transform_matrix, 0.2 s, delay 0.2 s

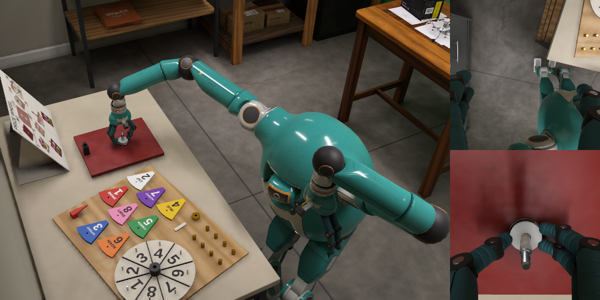R 360 -705 42, 1 1 -100, 99 -11 1, 31, tips 0 -24 145, 12 25 146, -12 23 146. L 330 290 411, 0 0 -100, 0 -100 0, 126, tips 0 75 145, 12 -74 147, -12 -74 147. Base. Camera 1051 797 1426, -48 -58 -67, -79 62 3
right matrix: 0.114 0.993 0.010 0.360 0.993 -0.114 0.014 -0.705 0.015 0.009 -1.000 0.042; gripper: 0.031; thumb: 0.000 -0.024 0.145; index: 0.012 0.025 0.146; middle: -0.012 0.023 0.146
left matrix: 1.000 0.001 -0.001 0.330 0.001 -1.000 -0.003 0.290 -0.001 0.003 -1.000 0.411; gripper: 0.126; thumb: 0.000 0.075 0.145; index: 0.012 -0.074 0.147; middle: -0.012 -0.074 0.147
base: 0.000 0.000 0.000

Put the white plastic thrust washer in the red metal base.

right matrix: 0.113 0.994 0.011 0.360 0.993 -0.113 0.014 -0.705 0.015 0.009 -1.000 0.041; thumb: 0.000 -0.026 0.145; middle: -0.012 0.024 0.146
left matrix: 1.000 0.001 -0.001 0.330 0.001 -1.000 -0.003 0.291 -0.001 0.003 -1.000 0.411
